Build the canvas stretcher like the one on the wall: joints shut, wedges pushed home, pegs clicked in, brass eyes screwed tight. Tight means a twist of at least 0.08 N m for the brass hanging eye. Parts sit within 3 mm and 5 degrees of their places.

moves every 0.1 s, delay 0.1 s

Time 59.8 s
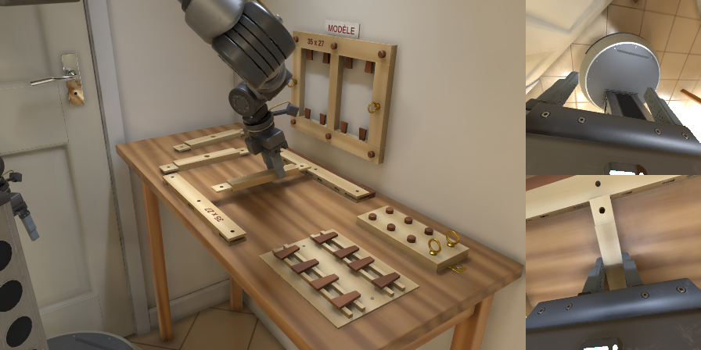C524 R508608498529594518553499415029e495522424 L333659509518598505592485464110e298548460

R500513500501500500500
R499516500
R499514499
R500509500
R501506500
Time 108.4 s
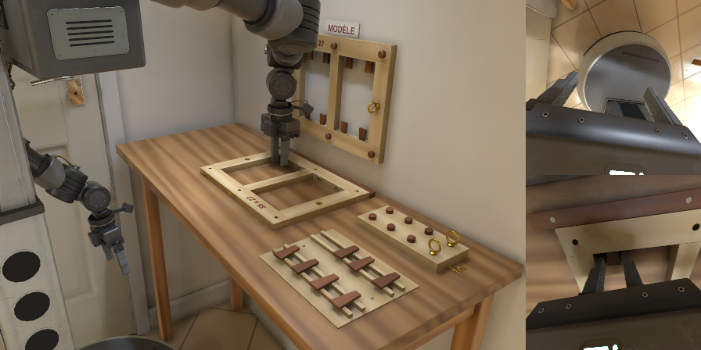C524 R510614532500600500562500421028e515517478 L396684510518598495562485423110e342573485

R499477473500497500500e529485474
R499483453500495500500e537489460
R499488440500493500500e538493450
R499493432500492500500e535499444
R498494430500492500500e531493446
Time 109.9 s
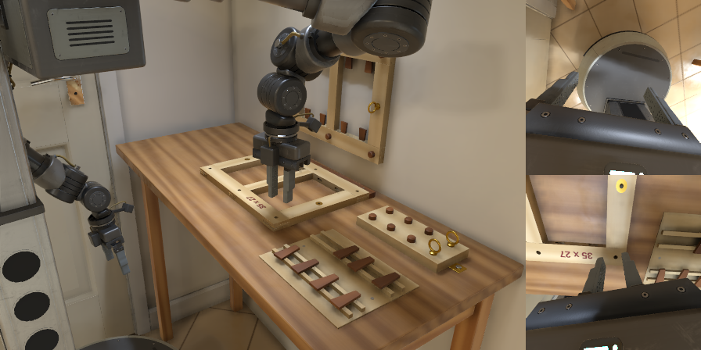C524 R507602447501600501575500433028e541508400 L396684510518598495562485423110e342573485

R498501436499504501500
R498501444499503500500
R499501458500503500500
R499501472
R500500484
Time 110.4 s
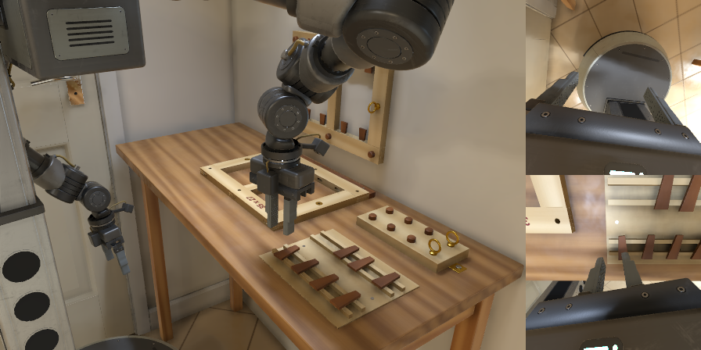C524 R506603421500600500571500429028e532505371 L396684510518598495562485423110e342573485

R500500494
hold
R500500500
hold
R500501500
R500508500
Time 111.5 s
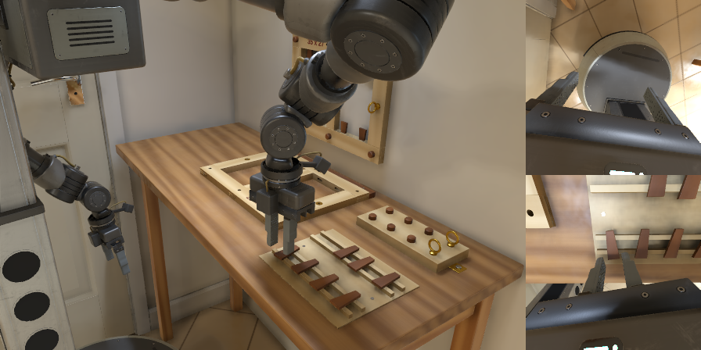C524 R506611417500600500570500429028e531509370 L396684510518598495562485423110e342573485

hold
R500503500
hold
hold
R500500500500500500491
hold
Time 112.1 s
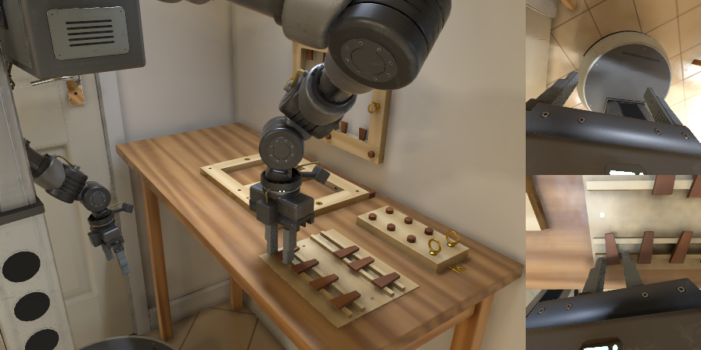C524 R506613417500600500570500429028e530510370 L396684510518598495562485423110e342573485

hold
hold
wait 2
R500491501
R500482504
R501479519500499500500
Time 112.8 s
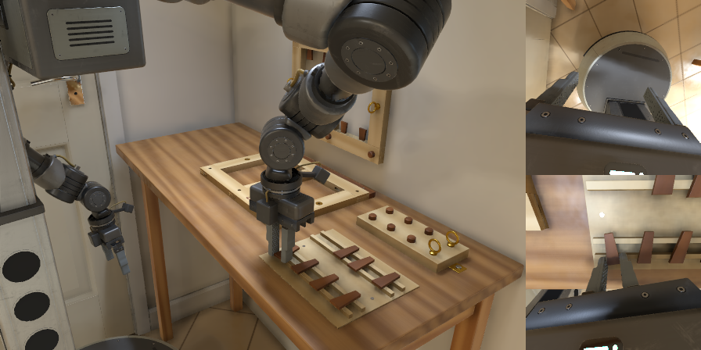C524 R506612418500600500570500429021e531508370 L396684510518598495562485423110e342573485

R502484537
R504490555499498500500
R505495563499498500500e523508573
R504498567e519506576
R504499567500499500500e512504573
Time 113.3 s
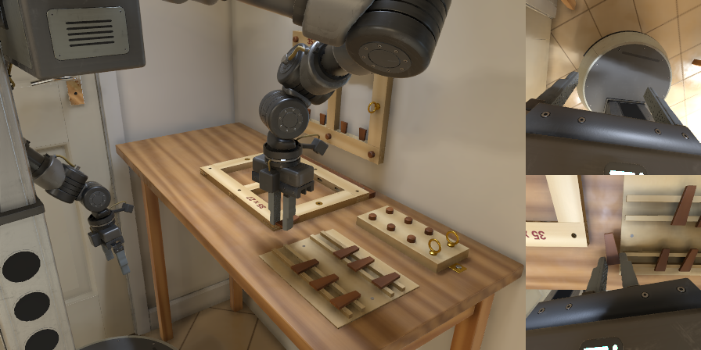C524 R508606439500600500572500431021e540511397 L396684510518598495562485423110e342573485

R504500567e506503569
R504500566
R504502567500502500500
R504503567500504500500
R504504567501506500500
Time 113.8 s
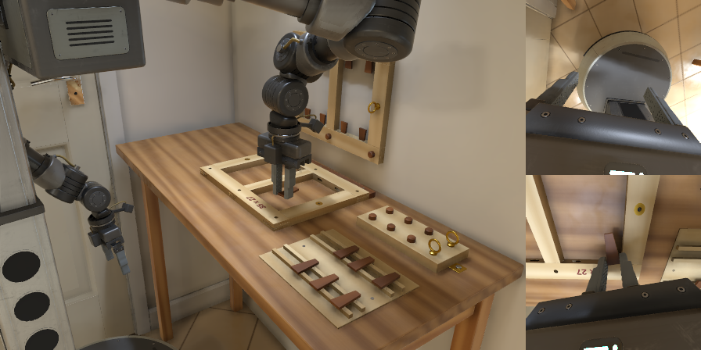C524 R510606471500600500572500430021e540513428 L396684510518598495562485423110e342573485

R504504567501506499500
R504505565501507499500e483503555
R504505563500507500500e481501553
R504505555500507500500e481500545
R503504546500506500500
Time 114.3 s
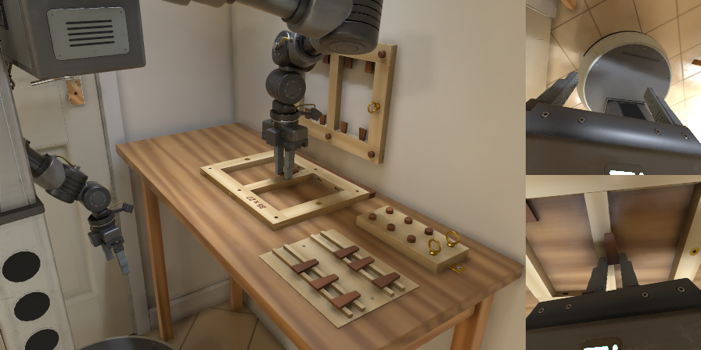C524 R512609502500600500563500423021e532514454 L396684510518598495562485423110e341573485

R502503532501504499500
R501502521
R501501510501501500500
hold
hold
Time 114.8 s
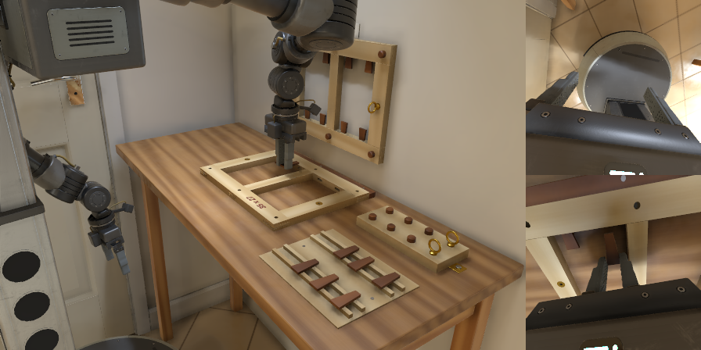C524 R513610514500600500559500419021e528515462 L396684510518598495562485423110e342573485

hold
R500507500500500499496
R500514500500500499509
R500515499
R501509500
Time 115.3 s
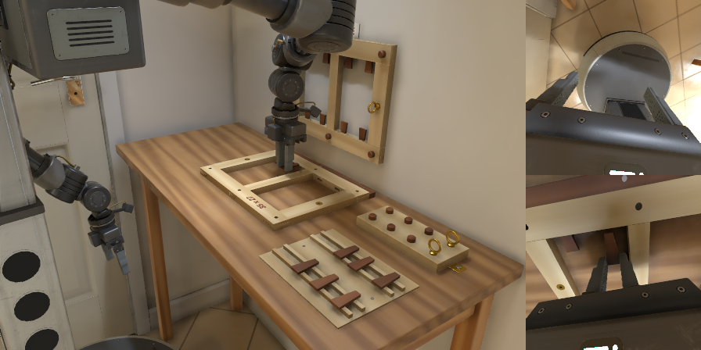C524 R513613514501600500559500419021e527517462 L396684510518598495562485423110e342573485

R501504500
R501502501
R504500502
R506500504
R509499506
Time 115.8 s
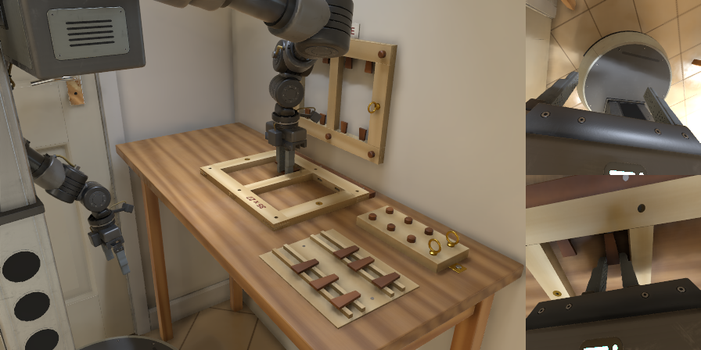C524 R514615515501600500559500419021e526518463 L396684510518598495562485423110e342573485

R511500507
R512499507
R510500506
hold
hold
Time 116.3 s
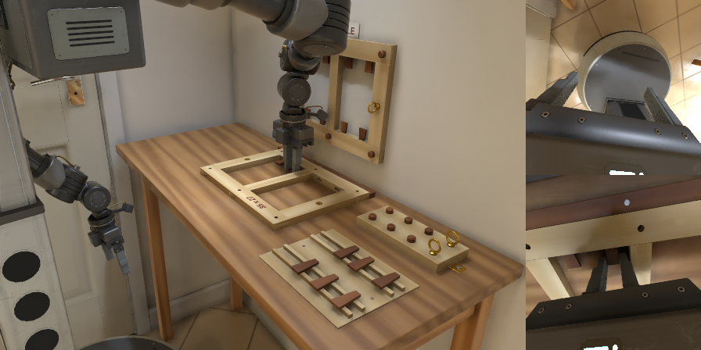C524 R519615518501600500559500419021e525517465 L396684510518598495562485423110e342573485

hold
R501500500500500500510
R501500500500500500507
hold
hold
R500498500
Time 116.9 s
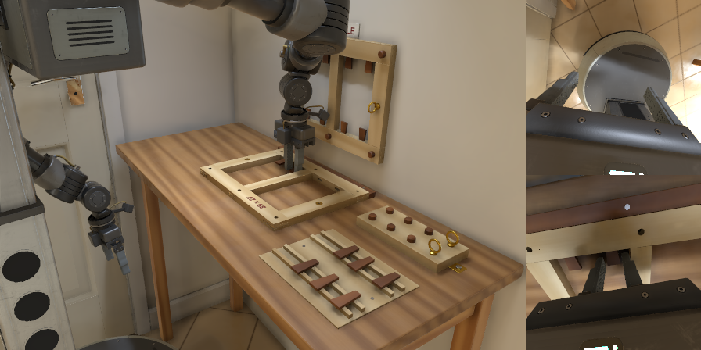C524 R519615518501600500559500419028e525517465 L396684510518598495562485423110e342573485

R500490500
R500481497
R503477482
R505479465e524485467
R508485446e528488452
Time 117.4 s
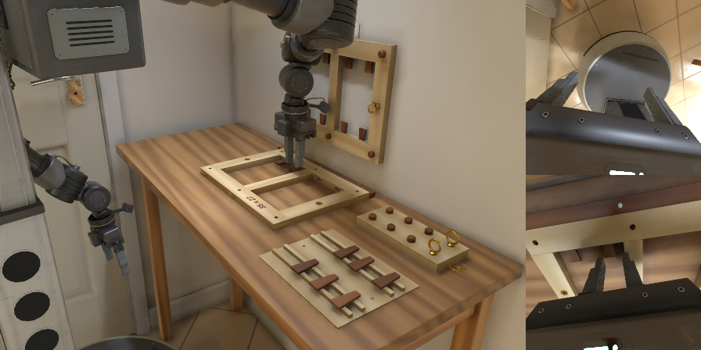C524 R520607512501600500559500419028e531513458 L396684510518598495562485423110e342573485

R509490437e527490443
R510493431
R510494430
R509495431
R509496432499499501500
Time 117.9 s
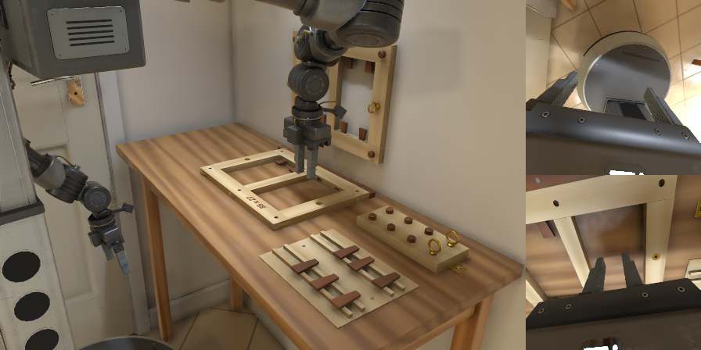C524 R524603480501600501559500419028e542509428 L396684510518598495562485423110e342573485

R510497431e506491433
R510498431e501490433
R510499431e496490431
R509500431e490492430
R510501431e485491431
